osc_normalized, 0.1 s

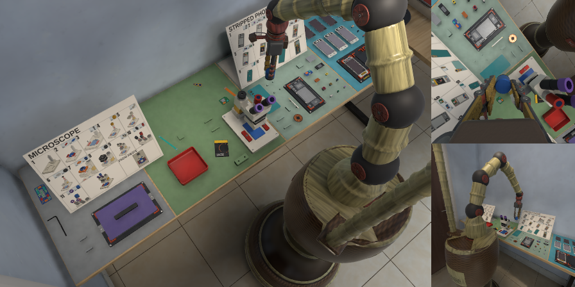R 531 -189 1038, -10 1 -99, -65 75 7, 36. Base. Camera 119 619 2092, 29 -35 -89, -73 -68 3

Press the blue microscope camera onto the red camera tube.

[-0.029, 0.142, 0.068, 0.044, 0.024, 0.179, 1.00, 0.000, 0.000, 0.000]
